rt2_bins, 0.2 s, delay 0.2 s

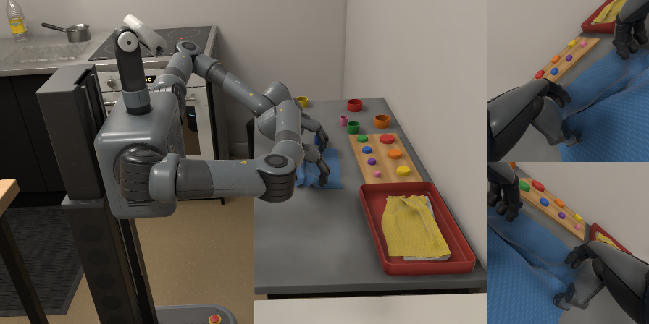R 492 145 23, 0 -1 -100, 99 -13 0, 65, tips 17 6 123, 27 88 125, 6 88 125, -16 88 121. L 515 323 22, 1 0 -100, -99 12 -1, 62, tips 17 -7 124, 27 -86 125, 6 -86 124, -16 -86 121. Base. Camera 353 -1098 829, -4 86 -51, 100 1 -7

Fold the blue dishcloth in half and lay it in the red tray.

0 128 128 125 128 128 128 80 128 128 128 128 128 128 128 128 128 128 128 128 128 128 125 128 128 128 90 128 128 128 128 128 128 128 128 128 128 128 128 128 128 128
